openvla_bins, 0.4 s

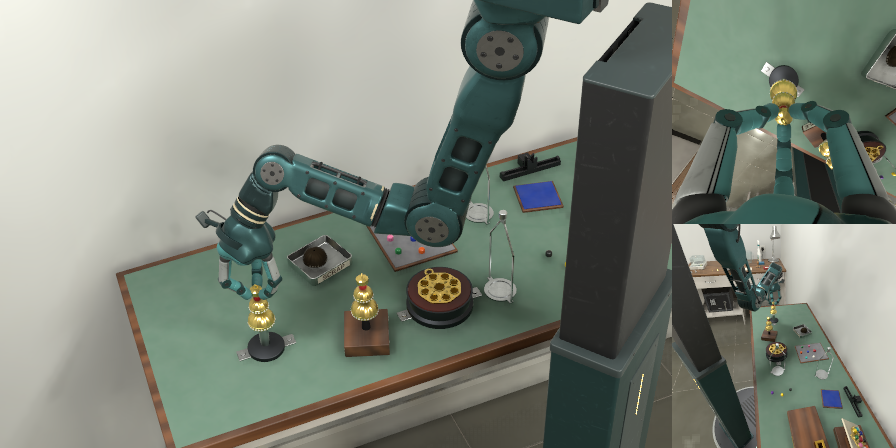R -138 110 1747, 9 76 65, 89 -34 28, 15, tips 0 -16 152, 14 8 152, -14 8 152. Base. Camera 2179, -8 -76 -65

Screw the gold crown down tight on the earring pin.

127 128 128 135 183 176 0 128 128 128 128 128 128 128 128 128 128 128 128
